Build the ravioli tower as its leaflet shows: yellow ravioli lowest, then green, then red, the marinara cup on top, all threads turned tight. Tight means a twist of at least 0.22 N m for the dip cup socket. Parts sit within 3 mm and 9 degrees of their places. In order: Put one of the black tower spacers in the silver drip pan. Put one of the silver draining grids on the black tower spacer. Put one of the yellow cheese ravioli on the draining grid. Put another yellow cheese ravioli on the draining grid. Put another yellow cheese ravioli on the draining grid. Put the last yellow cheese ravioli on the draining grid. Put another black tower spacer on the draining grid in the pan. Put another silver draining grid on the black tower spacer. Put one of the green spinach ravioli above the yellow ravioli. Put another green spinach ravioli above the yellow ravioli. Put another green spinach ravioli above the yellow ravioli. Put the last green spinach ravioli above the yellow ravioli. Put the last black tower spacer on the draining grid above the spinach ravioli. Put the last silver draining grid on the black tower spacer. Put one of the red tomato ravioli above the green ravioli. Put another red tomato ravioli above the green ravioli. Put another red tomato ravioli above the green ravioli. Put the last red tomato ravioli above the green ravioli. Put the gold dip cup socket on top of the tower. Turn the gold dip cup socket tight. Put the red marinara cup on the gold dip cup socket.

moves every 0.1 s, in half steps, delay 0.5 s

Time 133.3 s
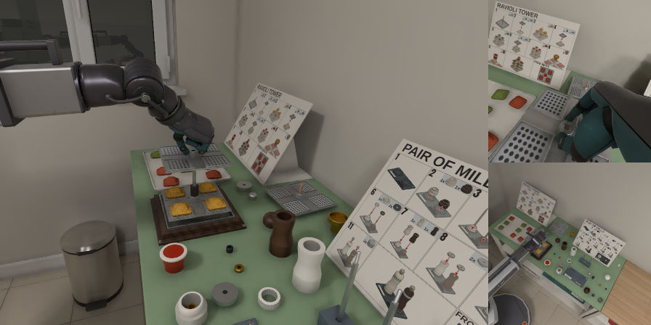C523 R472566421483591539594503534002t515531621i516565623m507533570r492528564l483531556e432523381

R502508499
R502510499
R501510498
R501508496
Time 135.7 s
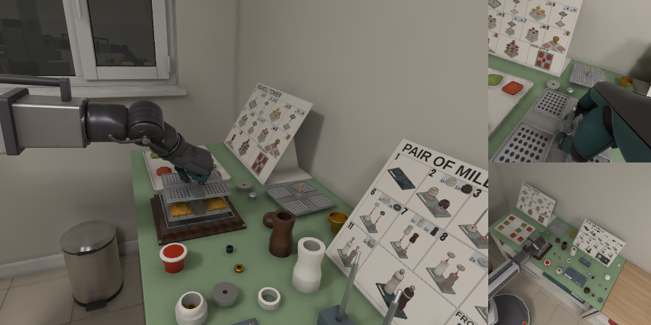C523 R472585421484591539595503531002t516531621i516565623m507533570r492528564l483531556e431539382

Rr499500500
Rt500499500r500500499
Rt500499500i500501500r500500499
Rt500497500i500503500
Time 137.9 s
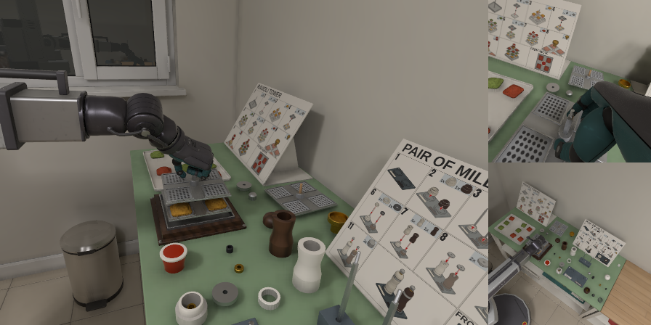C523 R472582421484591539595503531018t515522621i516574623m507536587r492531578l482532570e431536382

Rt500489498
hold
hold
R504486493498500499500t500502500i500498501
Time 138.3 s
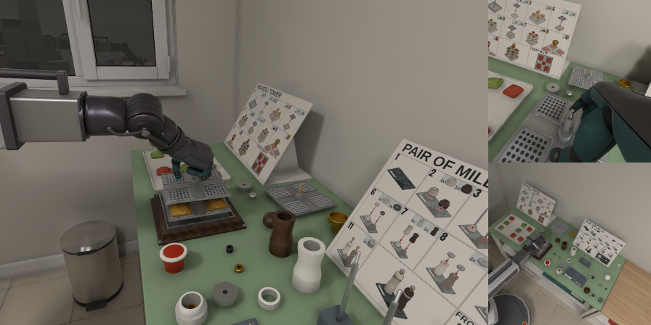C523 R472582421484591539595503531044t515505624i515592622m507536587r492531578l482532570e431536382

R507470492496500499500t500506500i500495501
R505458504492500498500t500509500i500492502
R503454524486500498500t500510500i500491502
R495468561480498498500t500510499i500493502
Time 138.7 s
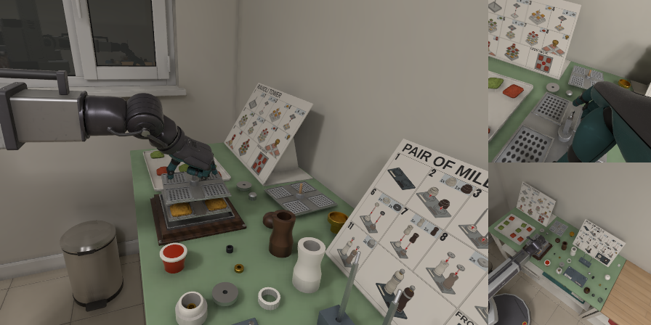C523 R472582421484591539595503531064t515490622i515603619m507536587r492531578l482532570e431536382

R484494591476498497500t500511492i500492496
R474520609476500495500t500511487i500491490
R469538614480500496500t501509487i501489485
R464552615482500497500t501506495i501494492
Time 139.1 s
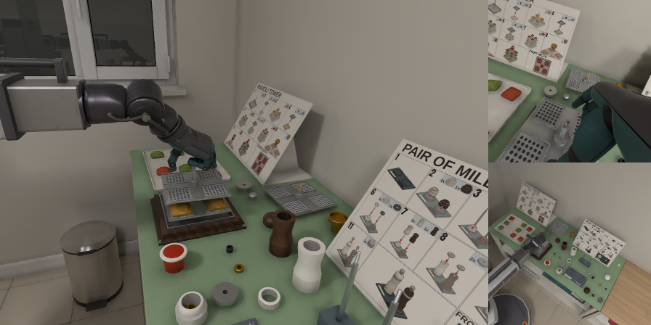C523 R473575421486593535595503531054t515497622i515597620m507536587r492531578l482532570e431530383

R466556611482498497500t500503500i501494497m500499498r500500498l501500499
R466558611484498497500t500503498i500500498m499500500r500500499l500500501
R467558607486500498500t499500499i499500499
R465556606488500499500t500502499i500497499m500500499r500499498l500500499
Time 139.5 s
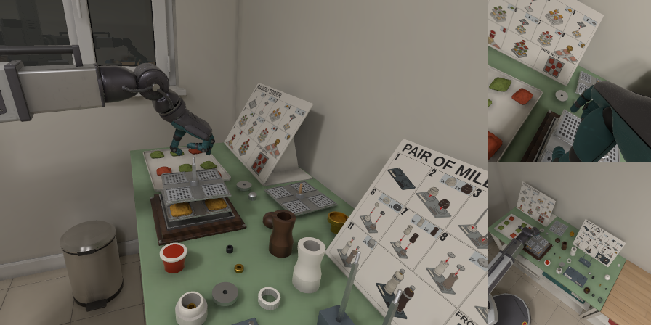C523 R468576441488598518595506531034t515512613i515585616m507536587r492531578l482532570e429525404

R466554601488500499500t500500499i500499497m501500500r499500500l500501500
R474544582490500499500t500500499i500499500
R483532558492498498500t500503499i500497499m500499497r500500497l501500499
R491526531494498498500t500500499i500501499m500500501r501500500l501500501
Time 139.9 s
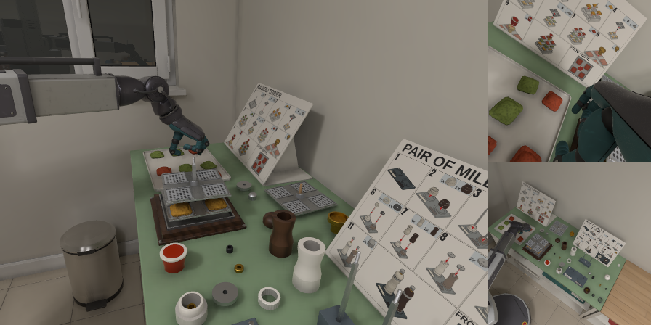C523 R461588465489599505595509530026t516516609i516579609m506536586r492531578l482532570e423534431

R497520510i500501498r500500501
R502510501m500501502
Ri500501499
hold
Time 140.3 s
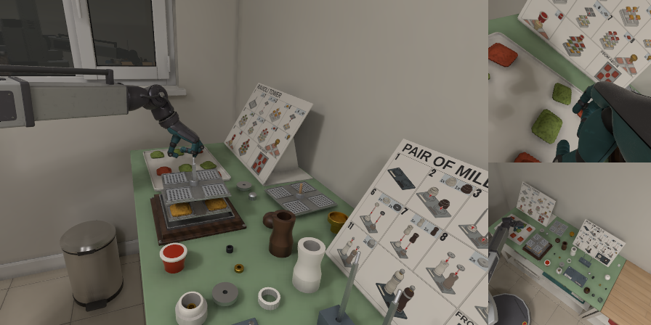C523 R454599485491599496595510530025t516517608i516578607m507536586r491531578l481532570e418543455

hold
R502508499
R502520499
R501530498499502502500
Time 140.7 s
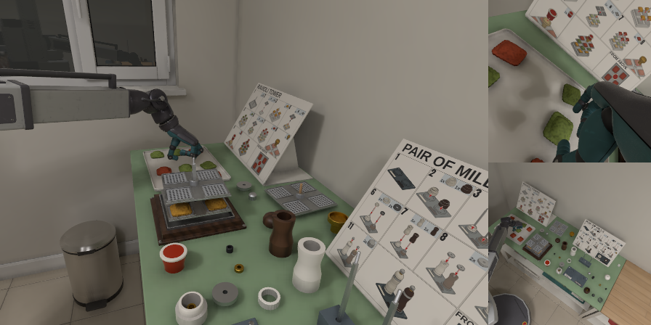C523 R453603488491599494595510530025t516517607i516579605m506536587r491531579l482532570e417547460

R501534498
R502530499
R502520499
R501510496
hold
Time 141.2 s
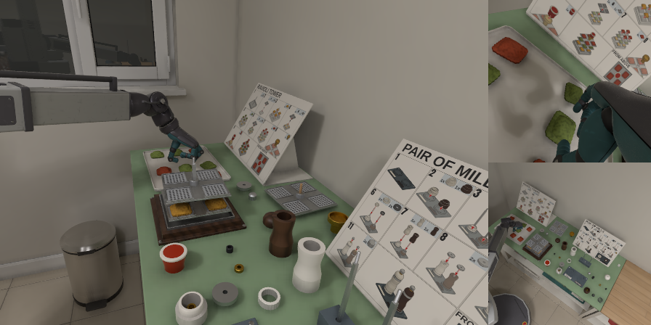C523 R454606488491599494595510530026t515517607i516579605m506536587r491531579l482532570e417548461

hold
hold
Rt501503499i500497501
Rt501504498i500495501
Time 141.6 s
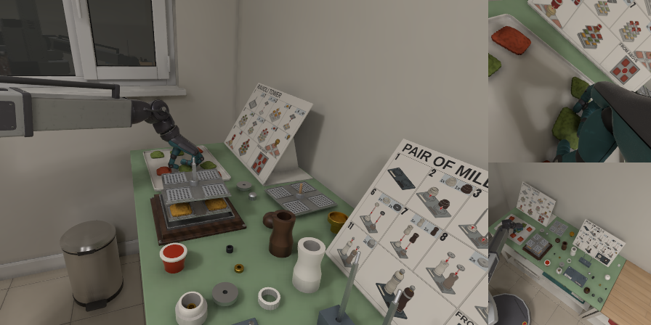C523 R454611488491599494595511529026t515517607i516579605m506536587r491531579l482532570e417554461

Rt501504498
R501504498t500501500i500499500r500500499
Rt500505499i501494498m500499497r500499497l501500498
Rt500509499i502490497m500498496r500499496l502499496
Rt501511498i502489497m500498496r500499496
Rt501512497m500498496r500499496l502499496
Rm500498496r500499496l501499496
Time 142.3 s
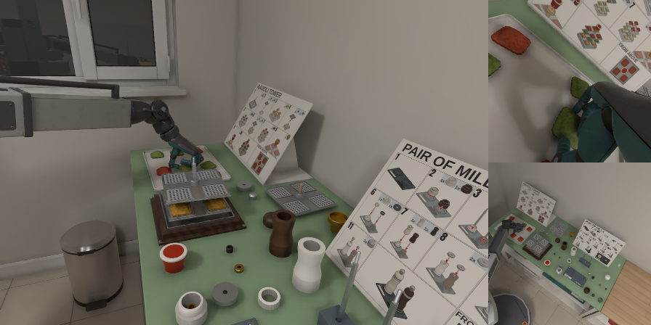C523 R454611488491599494595511529022t517519606i516577605m506536587r491531579l482532570e417554461

Rm500499496r500499496l501499496
Rm500499496r500499496l501500496
R502494499m500499496r500499496l501500497
R502482499m500499496r500499496l501500497
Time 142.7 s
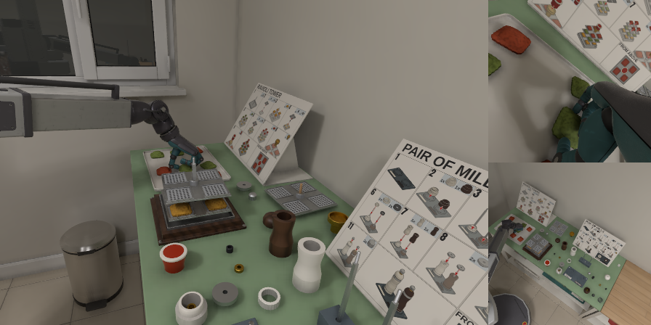C523 R454611488491599494595511529021t516519606i517576604m507535583r491531576l483531567e417554461

R504474495t501511496i501490498m500499496r500499496
R505472491m500499496r500500496l500500498
R511470478502500499500i501489497m500500496r500500496
R523464457
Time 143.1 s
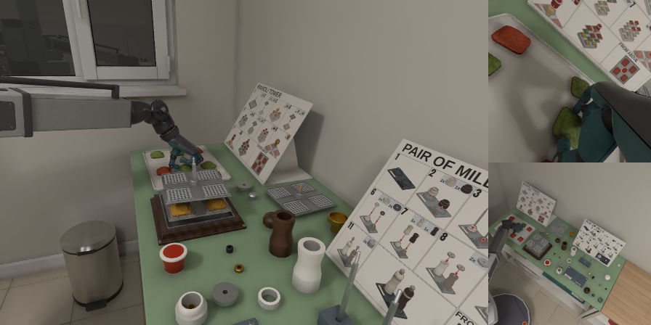C523 R453611488491599494595511529019t516520607i517575604m507533579r491529572l483530562e417554461

R534454435501500498500m500501498r500500497l500501499
R542442419
R548432408501502498500
R548430406501502498500
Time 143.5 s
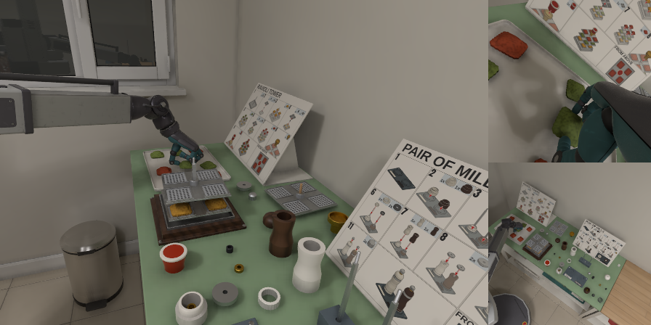C523 R454607487490599494595511529017t517521606i517575605m507532574r492528568l483530558e417550460

R547432403501500498500
R547432403501500498500
R545434403499500498500
R543440402499500498500
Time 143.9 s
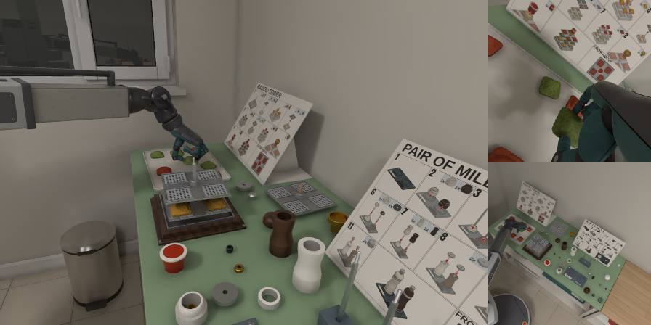C523 R460597474492600495595509529018t517521606i517575605m507532570r492528565l483531556e422542448

R543446396
R542456391501502498500
R537476394501502496500
R532502405
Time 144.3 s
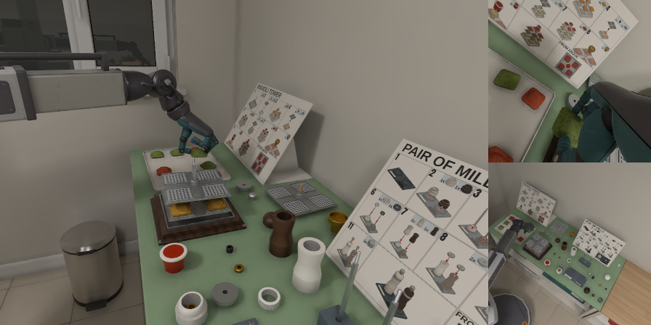C523 R471581454493600496595507529018t517521606i517575605m507533570r492528565l483531556e429529429

R524532426
R516560453499500498500
R508564473
R504550487
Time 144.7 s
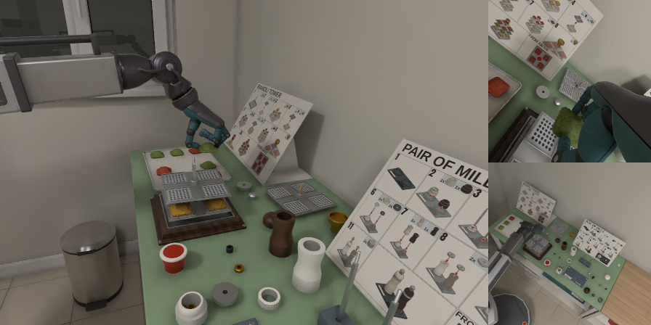C523 R480570431495600496596506528018t517521606i517575605m507533570r492528565l483531556e435520410

R501528496
hold
R501502498
hold
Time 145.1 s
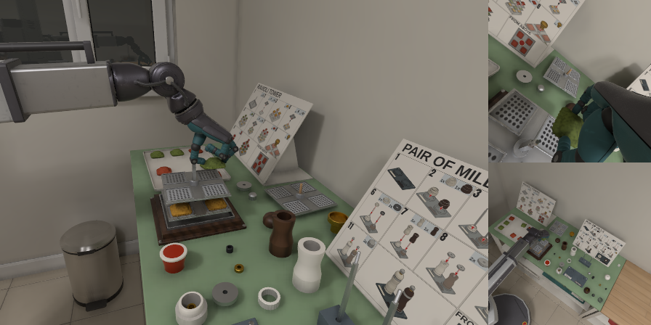C523 R485576415497600496596504528018t517521606i517575605m507533570r492528565l483531556e438525396

hold
R501506498
R502514501500498500500
R502520501
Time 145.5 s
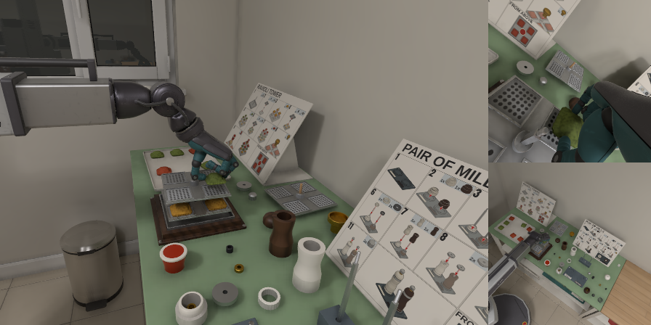C523 R485583414497600496596504528018t517521606i517575605m507533570r492528565l483531556e438531395

R501522498
R501520498
R501516498t500508498i502492497r500500498
Rt500503499i501497499r500500499
Rt500499500i500501500r500500501
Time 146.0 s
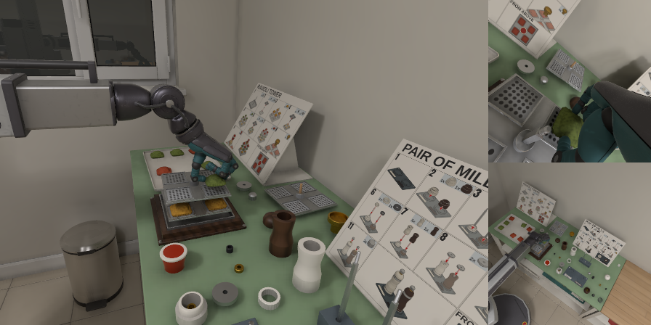C523 R485585414497600496596504529018t517521606i517575605m507533570r492528565l483531556e438533395

Rr500500501
Rt500499501i499502500
Rt500498501r500500499
Rt499497501i499503500
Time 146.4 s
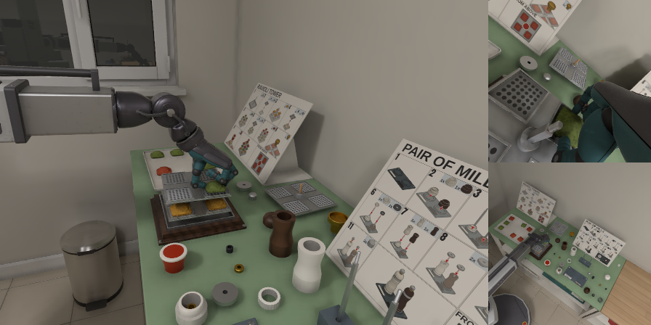C523 R485589414497600496596504529018t517521606i517575605m507533570r492528565l483531556e438536395

Rm500501506r500500503l500500505
Ri500502500m500502509r500501507
Rm500502509r500501505l500501509
Rm500503508r500501503l500500504
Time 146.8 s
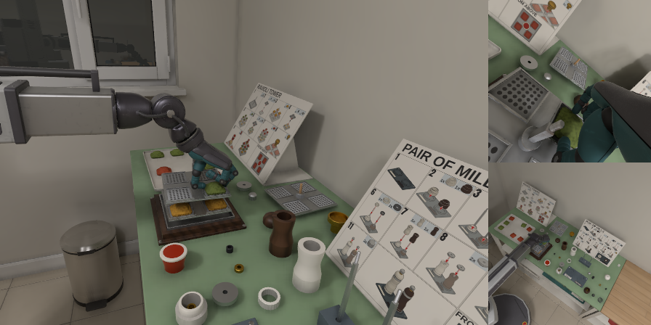C523 R485589414497600496596504529019t517520606i517576605m507533570r492528566l483531556e438536395

Rm500502507r499502505l500501508
Rt500500499m500501506r499502506
Rr500501503l500501506
Rr500501502l500501502
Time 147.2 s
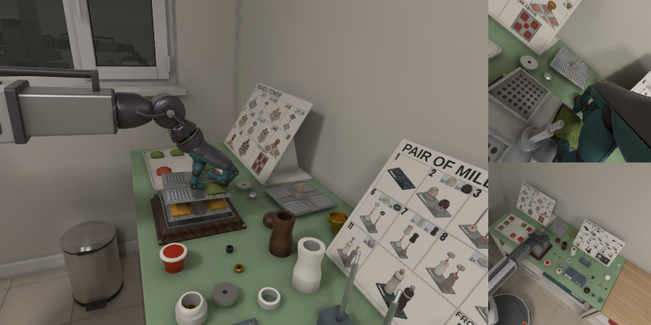C523 R485589414497600496596504529024t516517607i516579605m507534577r492529570l483531561e438536395

R502498499l500501502
R502486499
R501468498
R498440501500498500500
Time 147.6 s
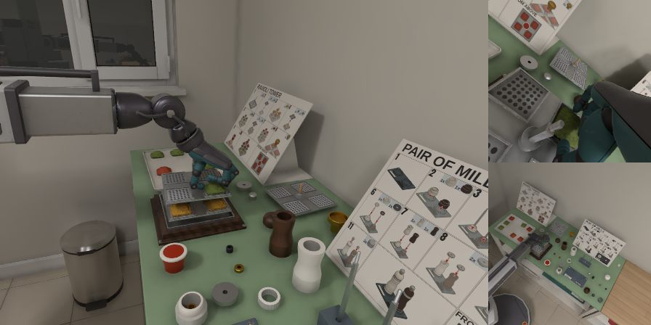C523 R485589414497600496596504529025t516517607i516579605m507536585r491531577l482532568e438536395

R495418511499498502500
R489418530499498502500m500501501
R480430555499498502500
R468460582499498502500
R460488601499496502500
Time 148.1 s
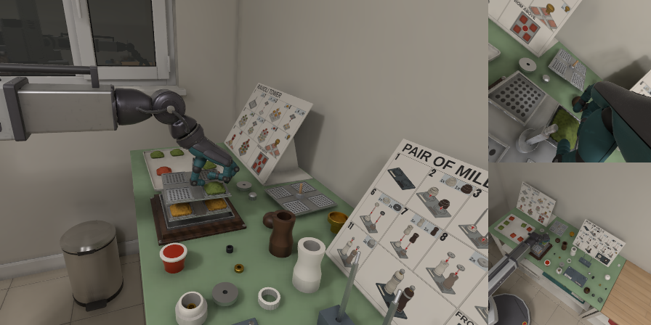C523 R485586414497600496596504529025t516517606i516579605m507536586r491532578l482532570e438533395

R455514610501496502500
R453528611501496504500
R454536609
R454538607501498502500
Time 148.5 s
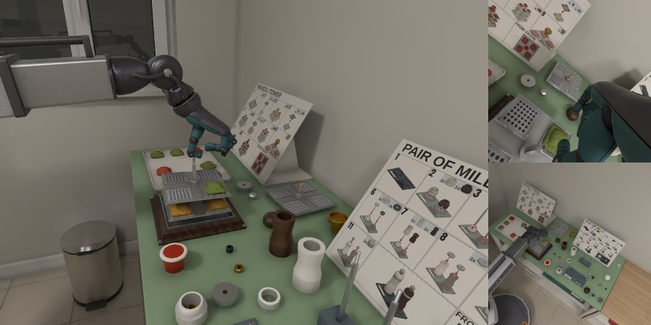C523 R482569421497600495595505531025t516517606i516579605m507536587r491532578l482532570e436519401

R454542609501496502500
R454542609
R455542606499498502500
R453542605499498502500
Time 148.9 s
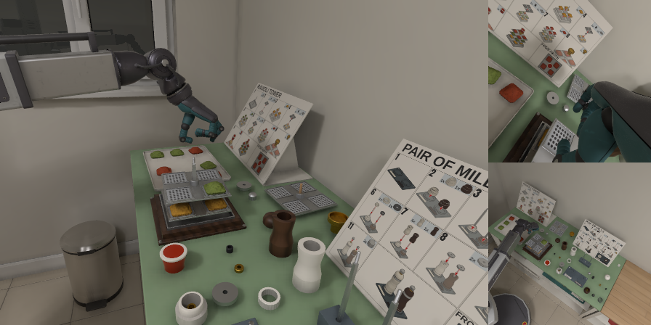C523 R472570445495600495594506533025t516517606i516579605m507537587r491532578l482532570e430520421

R452542609501496502500
R454542609
R454540607501498502500
R452540607501496502500
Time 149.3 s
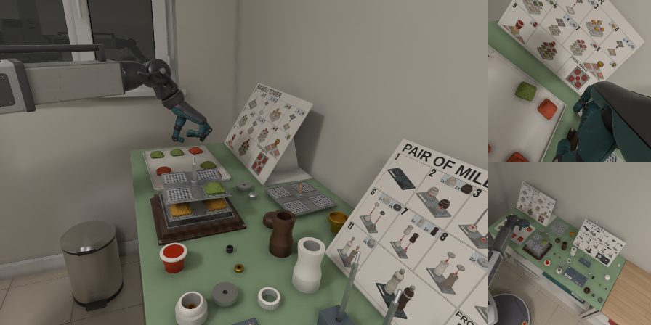C523 R462579470494600494593508535025t516517606i516579605m507537587r491532578l482532570e422527442

R455538604
R457536596501498502500
R469528572499498502500
R480520548
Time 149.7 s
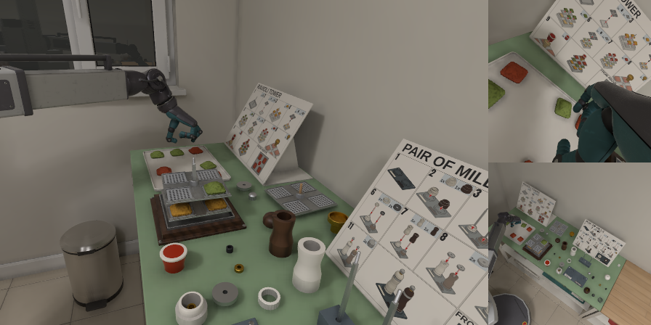C523 R451589494493600493593509536025t516517606i516579605m507537587r491532578l482532570e415535464

R491518524502498501500
R498516508
R501510498
hold
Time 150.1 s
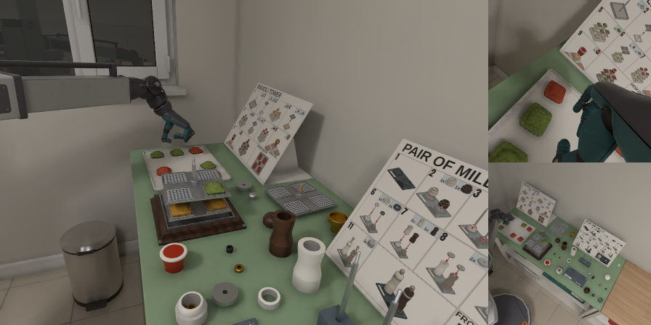C523 R441598517491599493592511538025t516517606i516579605m507537587r491532578l482532570e408542485

hold
hold
R502508499
R504518499
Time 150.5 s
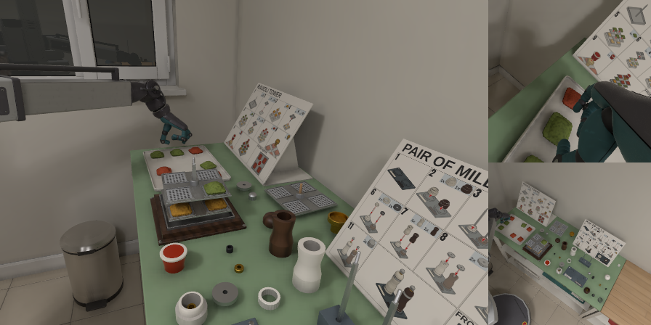C523 R438602524491599493591511539025t516517606i516579605m507537587r491532578l482532570e406546492

R504528499
R502534499
R502530499
R502522499
